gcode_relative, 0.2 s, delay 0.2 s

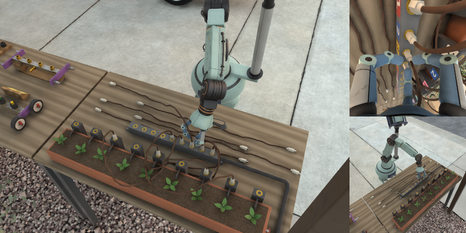R 524 104 931, 33 -16 -93, 85 -37 37, 23, tips 0 -19 132, 17 9 132, -18 11 133. Base. Camera 1166 354 1908, -57 -30 -77, -42 90 -3

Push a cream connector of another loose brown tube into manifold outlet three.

G91 G1 X0.0 Y0.0 Z0.0 A0.0 B0.0 C0.0 S22.4
M100 (middle) 1.2 -0.2 -0.3
